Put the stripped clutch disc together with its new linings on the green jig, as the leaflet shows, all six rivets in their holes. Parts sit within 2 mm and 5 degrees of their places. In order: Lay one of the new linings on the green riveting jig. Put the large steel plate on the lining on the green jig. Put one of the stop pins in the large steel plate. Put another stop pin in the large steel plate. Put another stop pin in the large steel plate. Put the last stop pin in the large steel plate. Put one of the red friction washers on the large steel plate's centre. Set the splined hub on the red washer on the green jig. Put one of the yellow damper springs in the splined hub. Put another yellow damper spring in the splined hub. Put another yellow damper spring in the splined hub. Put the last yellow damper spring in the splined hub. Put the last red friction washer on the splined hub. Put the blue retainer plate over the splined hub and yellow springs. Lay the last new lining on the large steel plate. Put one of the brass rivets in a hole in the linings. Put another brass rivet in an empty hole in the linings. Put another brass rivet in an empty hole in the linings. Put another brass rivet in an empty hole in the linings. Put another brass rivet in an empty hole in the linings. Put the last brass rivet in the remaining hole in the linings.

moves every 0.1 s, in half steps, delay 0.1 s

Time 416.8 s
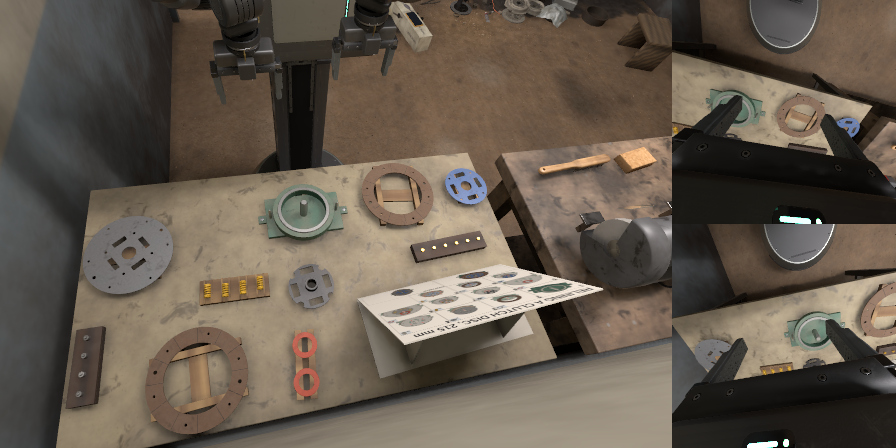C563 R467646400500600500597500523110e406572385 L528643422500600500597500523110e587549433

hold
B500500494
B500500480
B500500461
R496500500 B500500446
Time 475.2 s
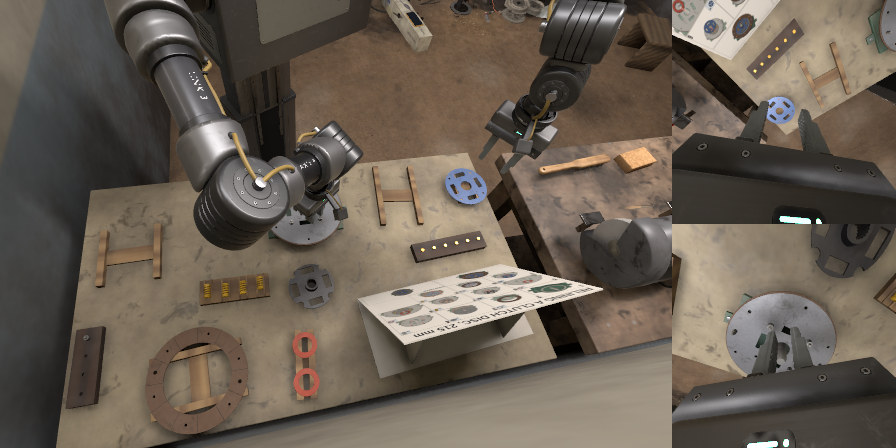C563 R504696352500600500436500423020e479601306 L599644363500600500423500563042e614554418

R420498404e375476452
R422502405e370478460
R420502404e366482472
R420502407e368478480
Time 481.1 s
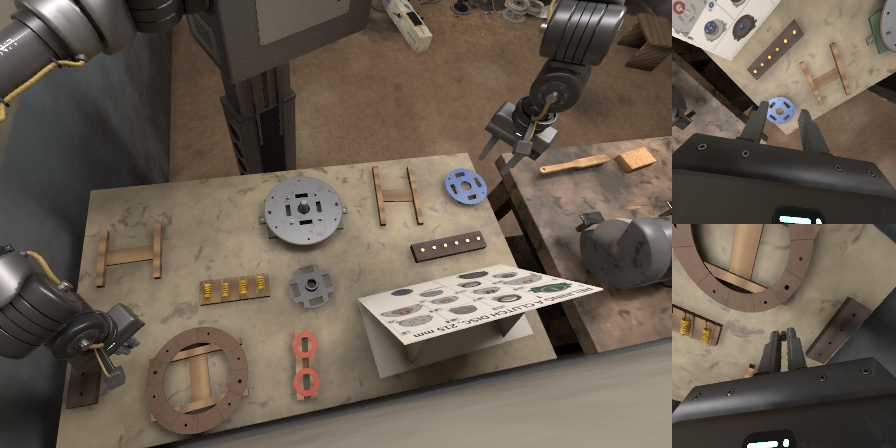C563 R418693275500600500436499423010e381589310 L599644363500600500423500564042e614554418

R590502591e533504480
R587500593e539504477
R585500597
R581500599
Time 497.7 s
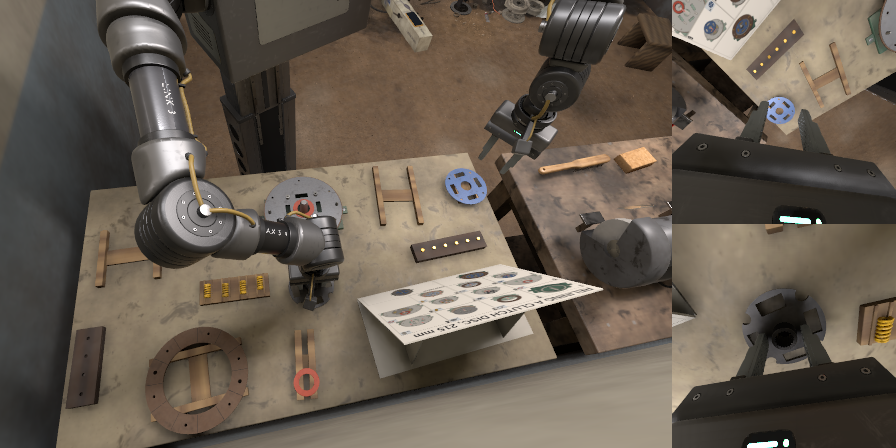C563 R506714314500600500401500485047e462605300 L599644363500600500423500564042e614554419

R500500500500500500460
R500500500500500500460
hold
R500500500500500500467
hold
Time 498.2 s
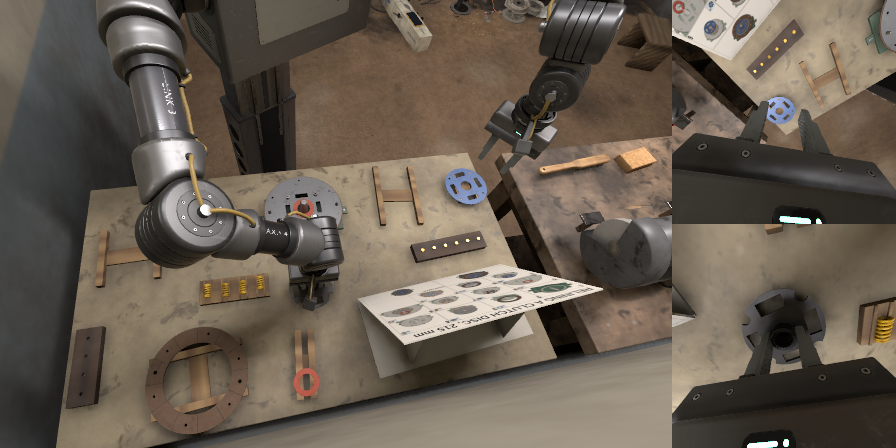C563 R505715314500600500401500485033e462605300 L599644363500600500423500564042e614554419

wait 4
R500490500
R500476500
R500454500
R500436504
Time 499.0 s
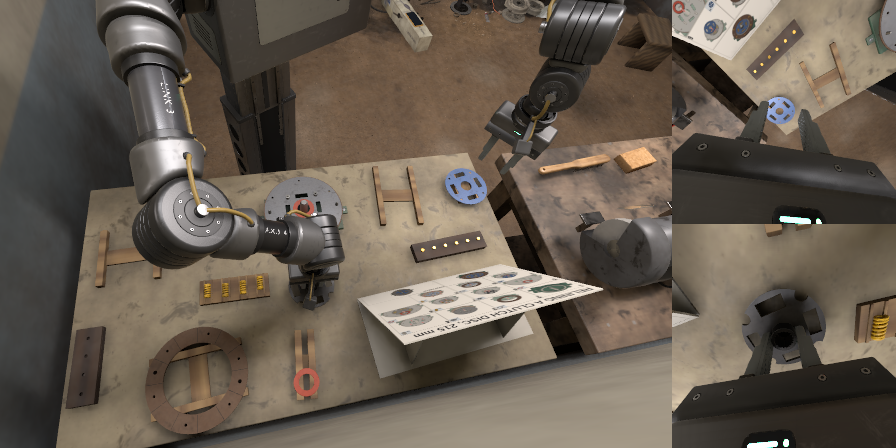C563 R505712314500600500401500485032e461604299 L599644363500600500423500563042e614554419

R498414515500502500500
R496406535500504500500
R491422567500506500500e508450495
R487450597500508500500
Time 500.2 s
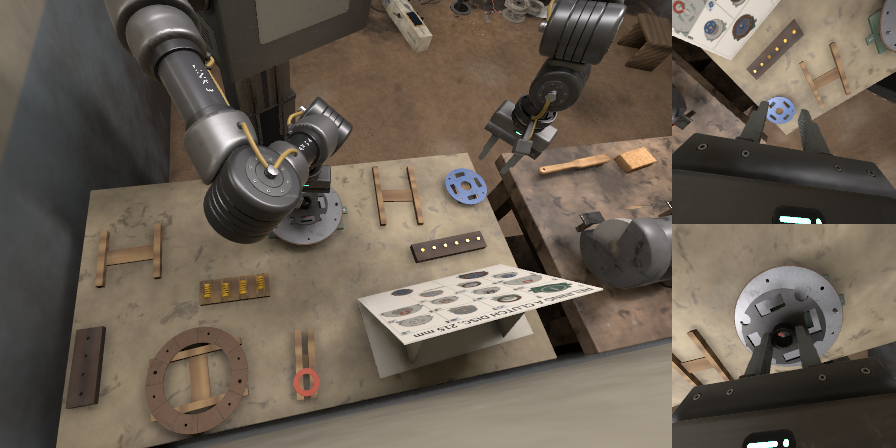C563 R499691362501600500400501498032e483597307 L599644363500600500423500564042e614554418

R495512520
hold
R500498500
hold
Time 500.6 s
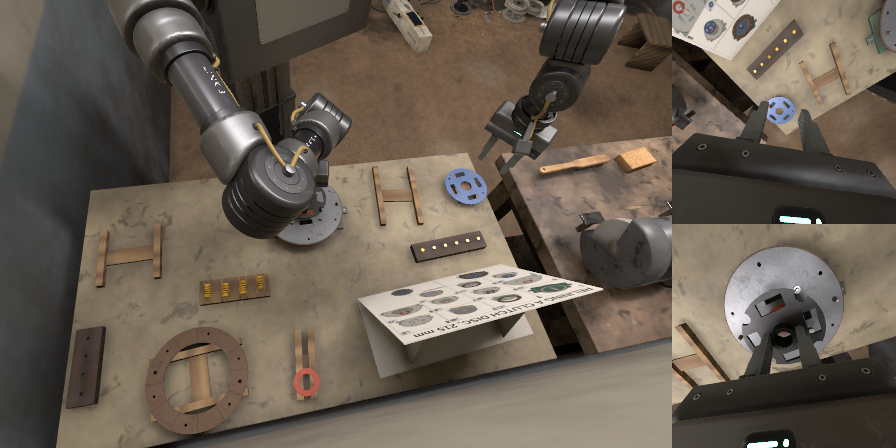C563 R498694366500600500400500498032e487601311 L599644363500600500423500564042e614554418

hold
hold
R500518500
R498536499
R498546499502500501500
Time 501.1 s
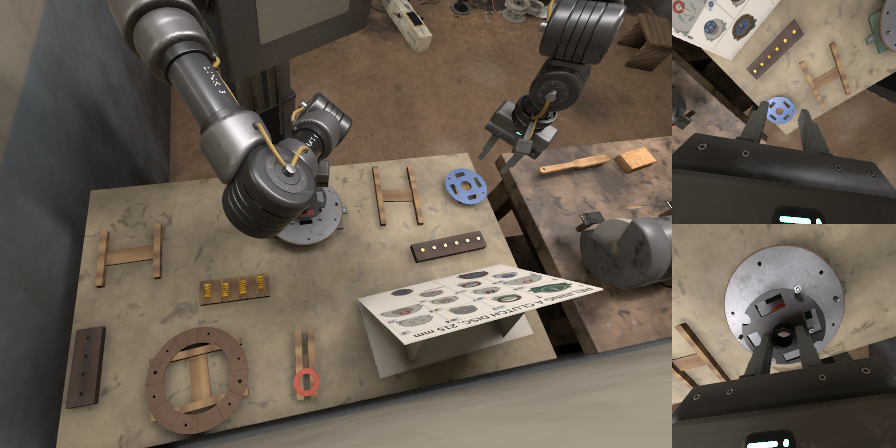C563 R498695366500600500400500498032e487602311 L599644363500600500423500564042e614554418

R501540498
R500530500
R499516502
R500510500
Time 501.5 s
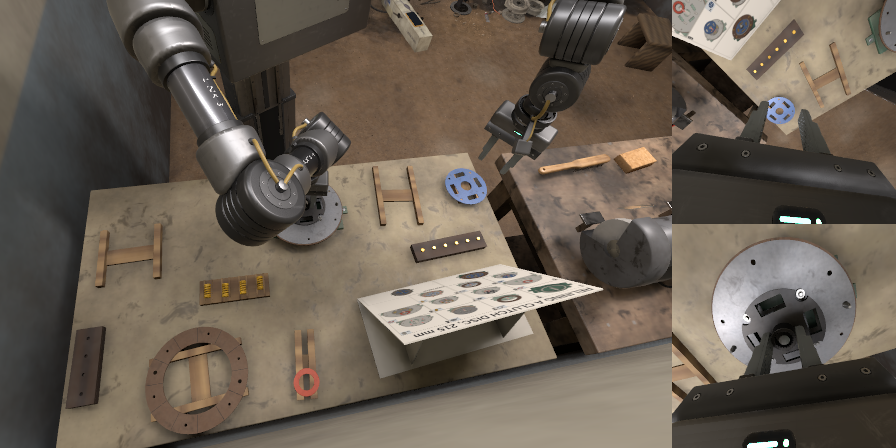C563 R498704366500600501400500498032e484610312 L599644363500600500423500563042e614554418

R500508500
hold
hold
hold
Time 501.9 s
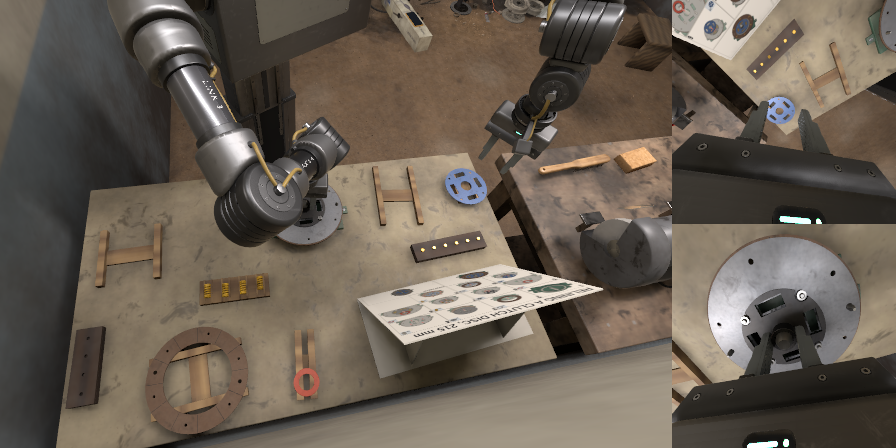C563 R498706366500600501400500498032e483612312 L599644363500600500423500563042e614554418

R499500502499502502510
hold
R500500500500500500500
hold
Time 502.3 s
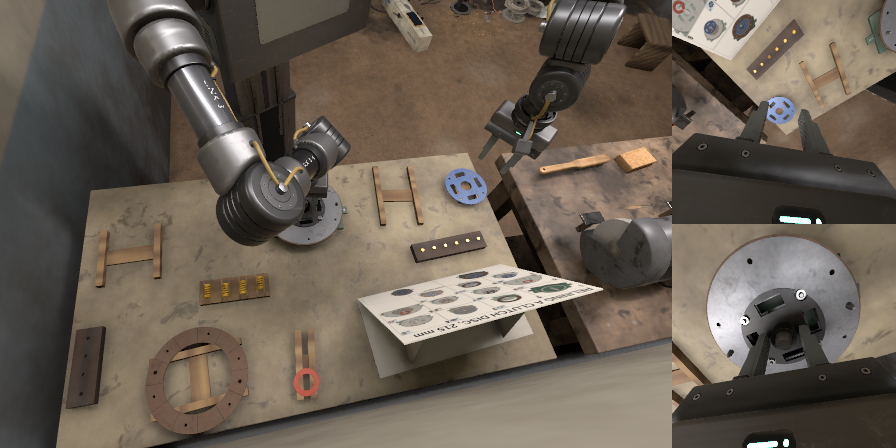C563 R498706366499600500400499499042e484612312 L599644363500600500423500563042e614554418

R498486499
R498462496
R491448481500510500500
R476452454500526500500
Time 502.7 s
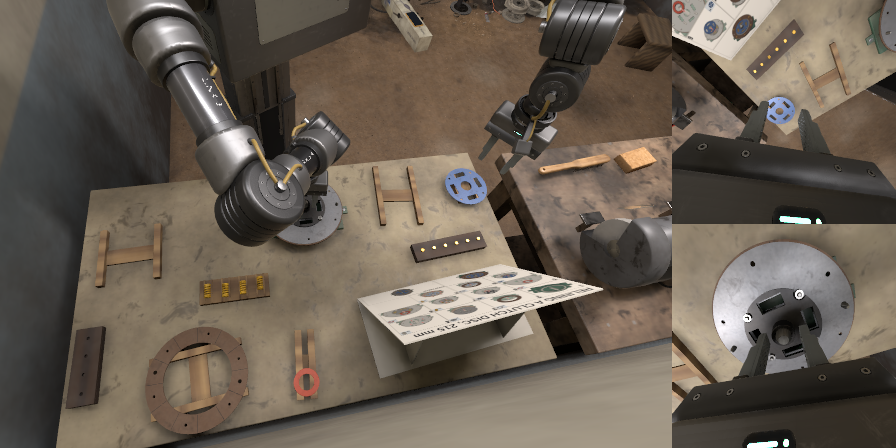C563 R498701365500600501400500499042e484609311 L599644363500600500423500564042e614554418

R466468436500540500500e433456451
R464486428500550500500
R464498428500556500504
R465502430500558500500
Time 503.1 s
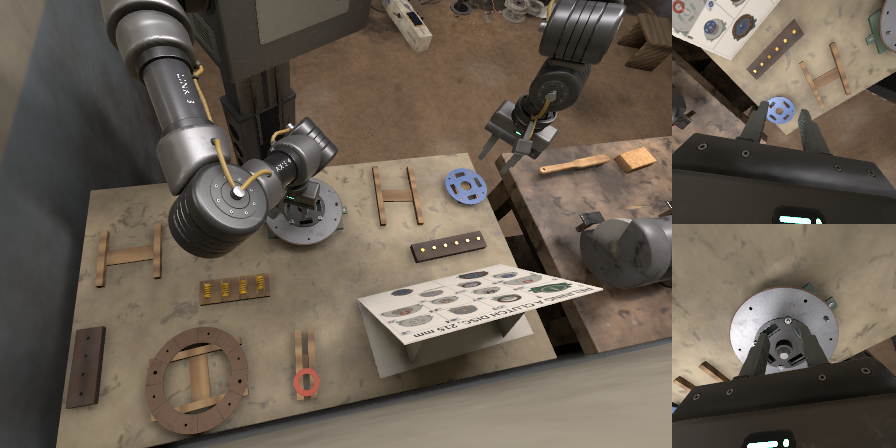C563 R492695353500600500404500529042e472601303 L599644363500600500423500563042e614554419

R466502431499556502500
R467504434499556502500
R468504432500556500500
R465506430500558500500
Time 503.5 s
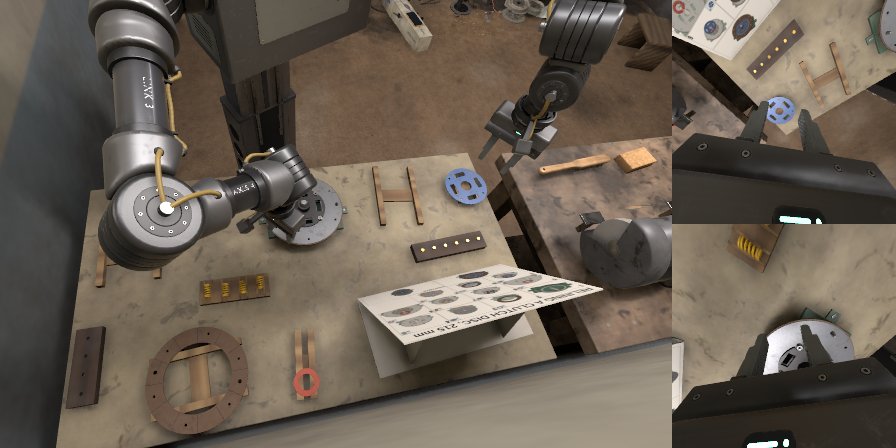C563 R485696339500600500423500564046e454599296 L599644363500600500423500563042e614554419

R465510430500558500500e420488490
R464514432498558499500
R467518434498556499500
R469524435500554500500
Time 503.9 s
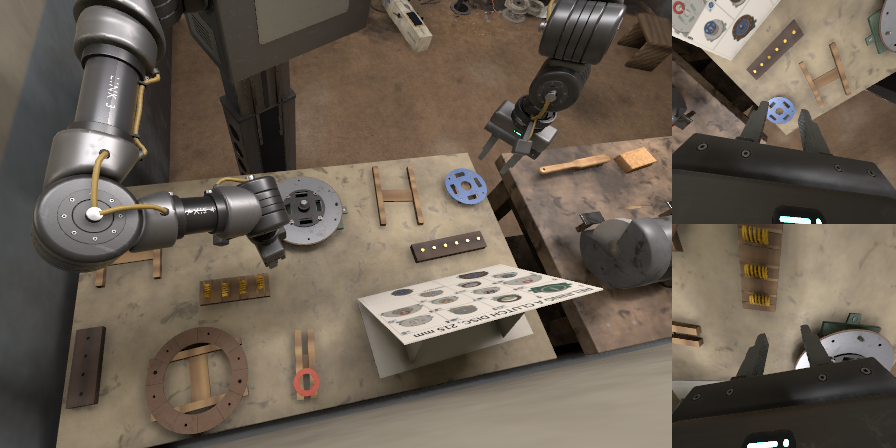C563 R478698324500600500455500589046e437597294 L599644363500600500423500564042e614554418

R474532445500544500500
R480538463500526500500
R490532482498510499500
R498516492
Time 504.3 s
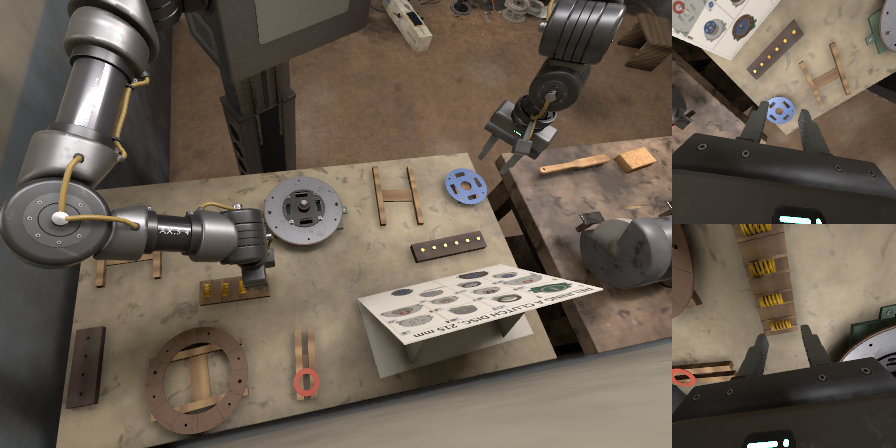C563 R473705315500600501480499598046e427599295 L599644363500600500423500563042e614554418

hold
R500500500500500500500
hold
R500502500
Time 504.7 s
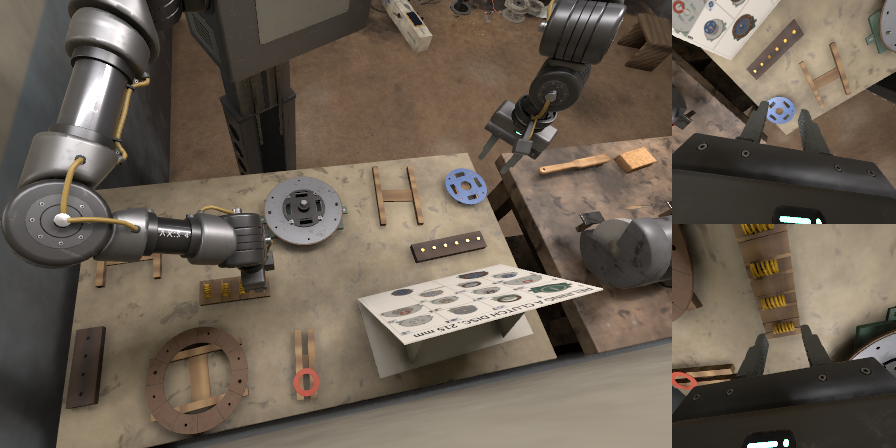C563 R473706314500600500480500598046e426601295 L599644363500600500423500563042e614554418

R503510499500504500500
R505522499500506500500
R504526500500506500500
R502524501
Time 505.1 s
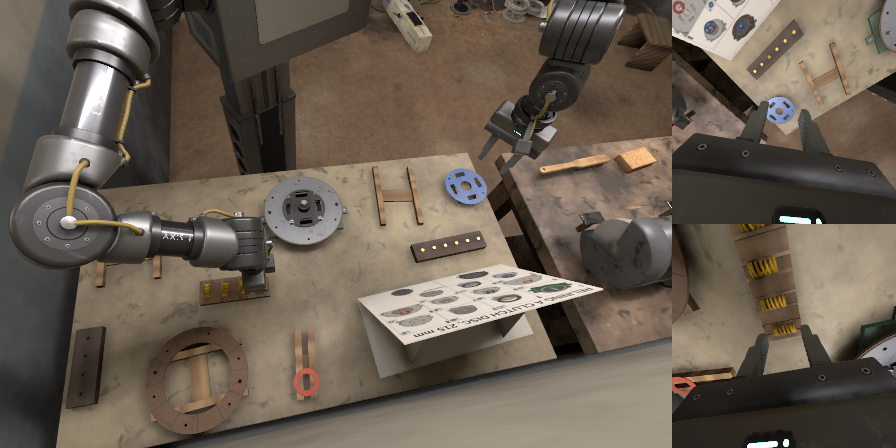C563 R473709314500600500483500599046e427602296 L599644363500600500423500564042e614554418

R500518500500502500500
R500512500
hold
hold
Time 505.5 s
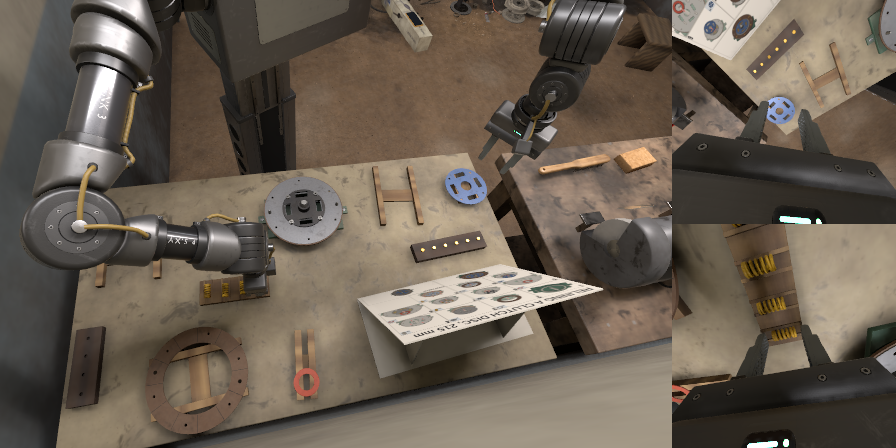C563 R473713314500600500484500599046e428605296 L599644363500600500423500564042e614554418

hold
R500500500500500500460
R500500500500500500460
R500500500500500500460
R500500500500500500466
hold
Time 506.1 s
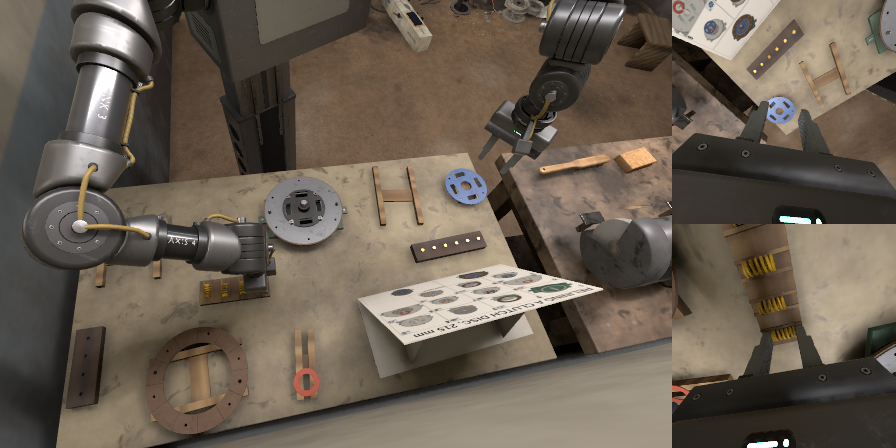C563 R473713314500600500484500599033e428605296 L599644363500600500423500563042e614554418

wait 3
R499490502e505486496
R499476502e503480495
R500454500
R502438504
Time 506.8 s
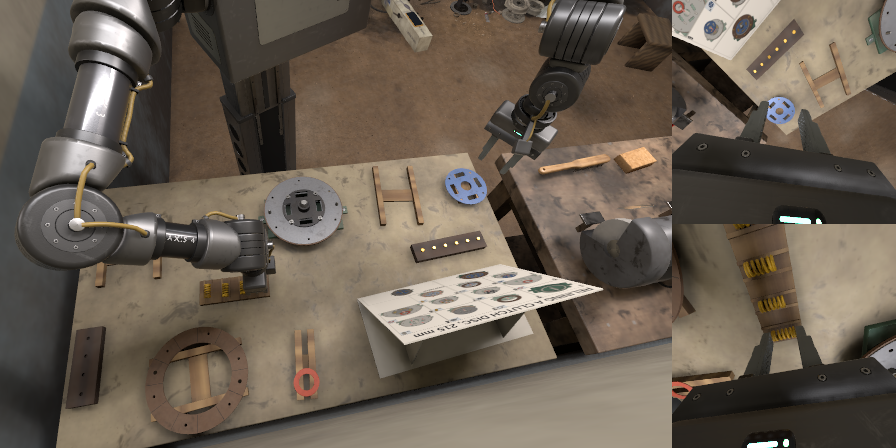C563 R473710314500600500484500599033e428603296 L599644363500600500423500563042e614554418

R507424523
R513422552499498502500
R524440581
R531464602e592494498
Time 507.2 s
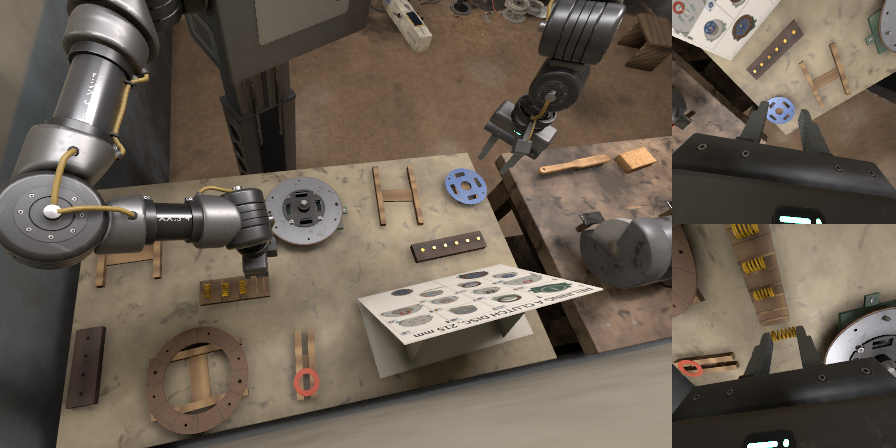C563 R475695321501600499484501599033e428596294 L599644363500600500423500564042e614554419

R534482615502498501500
R535492618
R534500620502498501500
R531506616500498500500
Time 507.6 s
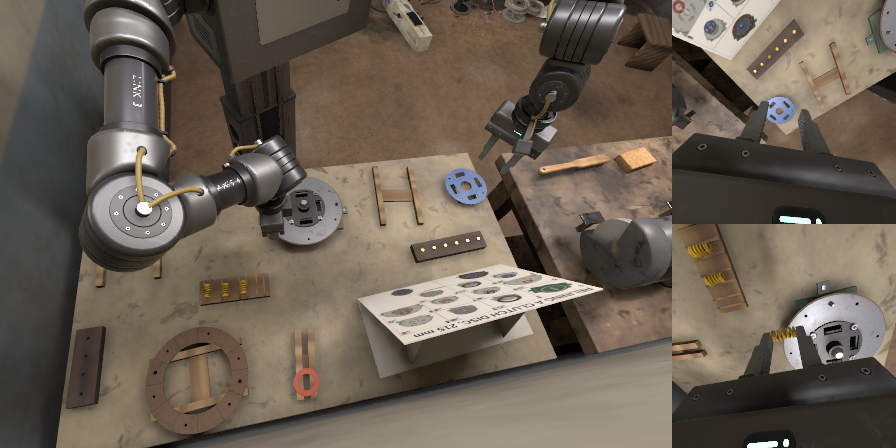C563 R482691343500600500483500598033e449597295 L599644363500600500423500563042e614554419

R528522602500498500500e635536554
R524536581e613528557
R514544550e564528540
R506542522
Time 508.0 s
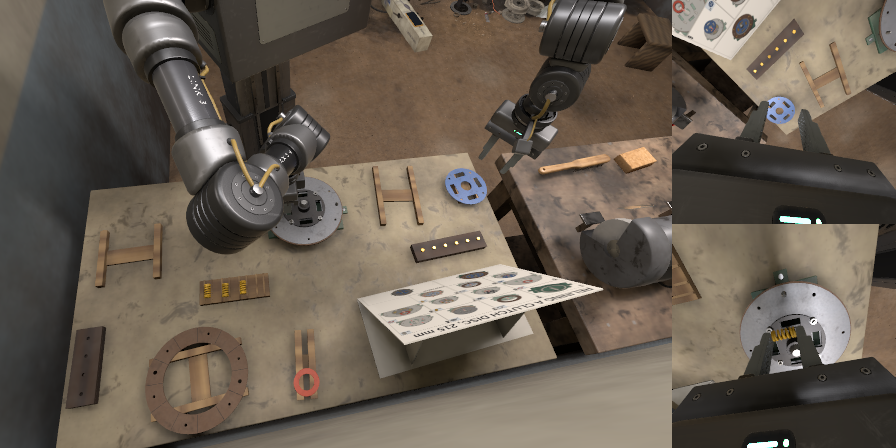C563 R488697363500600500481500598033e477604306 L599644363500600500423500564042e614554418

R500528504
R498514499
R500506500
R501504503
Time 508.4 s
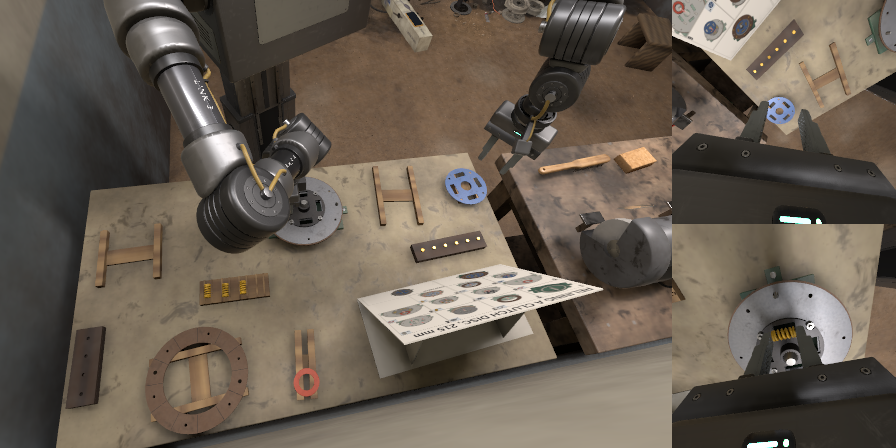C563 R488702364500600500482500598033e479609308 L599644363500600500423500564042e614554418

R502504501
hold
hold
hold
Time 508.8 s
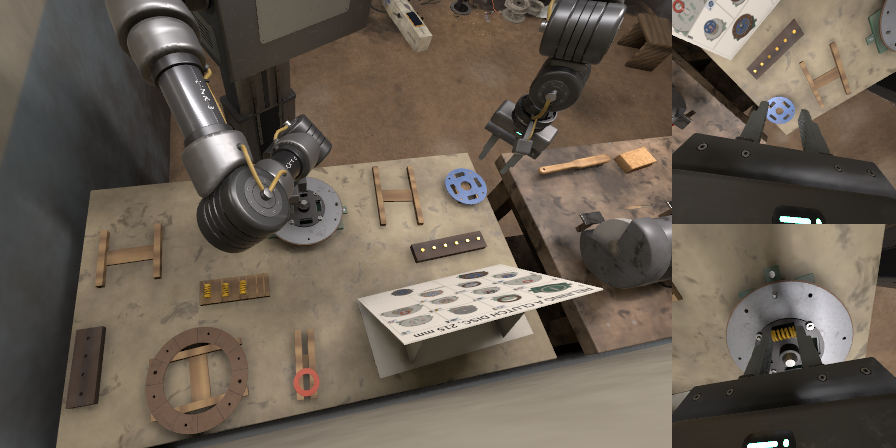C563 R488703364500600500481500598033e478609308 L599644363500600500423500563042e614554418

hold
hold
R502502501
R500506500
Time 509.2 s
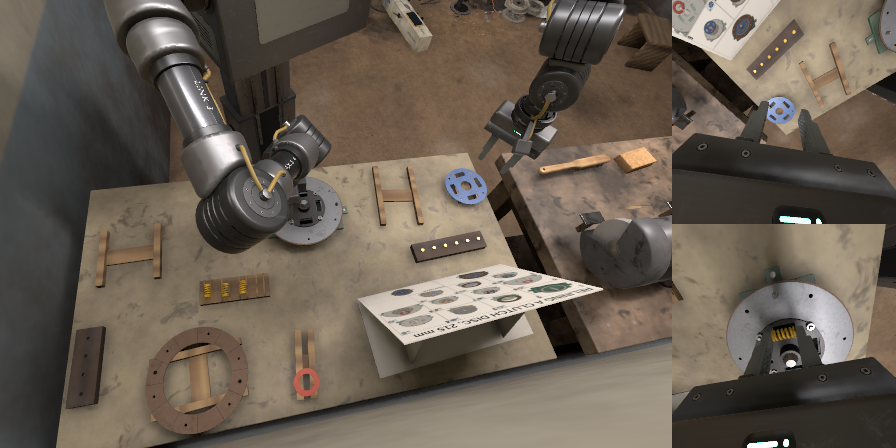C563 R488703364500600500481500598033e478609308 L599644363500600500423500563042e614554418

R500508500
R498508499
R500508500
R499508502
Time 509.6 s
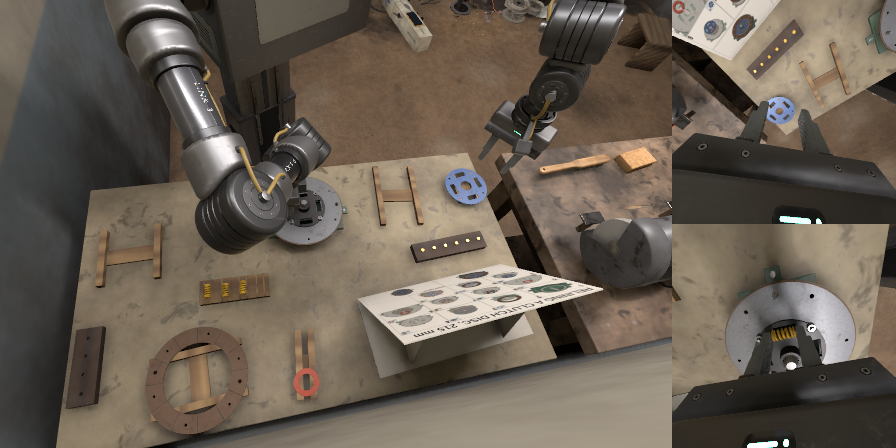C563 R488704364500600500481500598033e478611308 L599644363500600500423500563042e614554418

R499508502
R500508500
R500508500
R500506500
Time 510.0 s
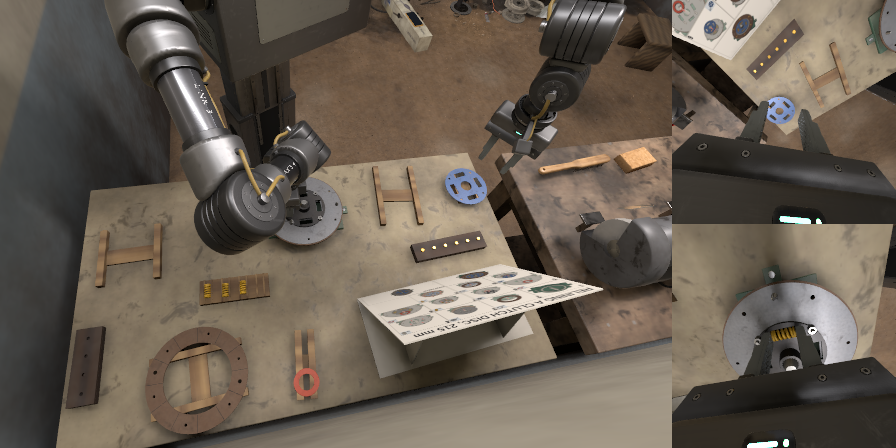C563 R488706364500600500481500598033e477612308 L599644363500600500423500563042e614554418

hold
hold
R500500500
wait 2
R500500500500500500510
R500500500500500500507
hold
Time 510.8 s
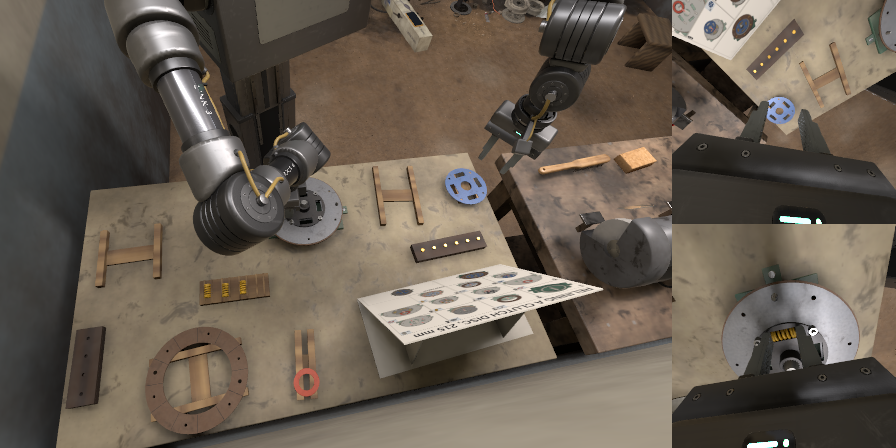C563 R488707364500600500481500598033e476613309 L599644363500600500423500563042e614554418

hold
R498486499
R497464498
R491448481
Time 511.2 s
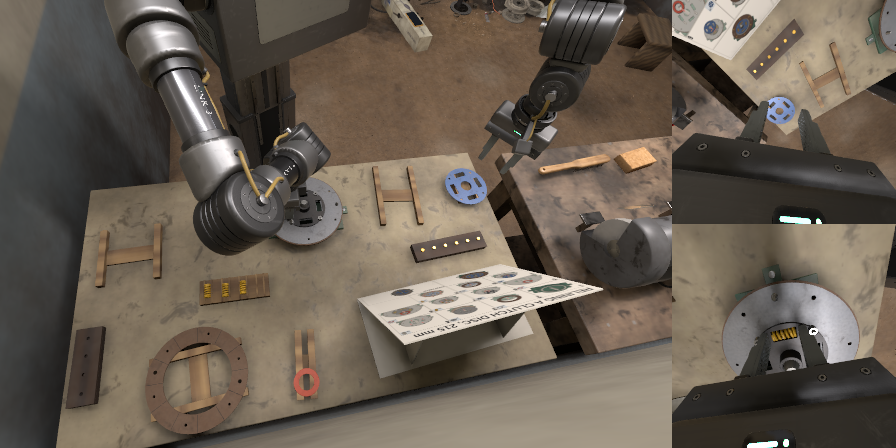C563 R488706364500600500482500598040e476612308 L599644363500600500423500563042e614554418

R477446452
R462460419500500500505
R452482397500502500500
R445500389500502500506
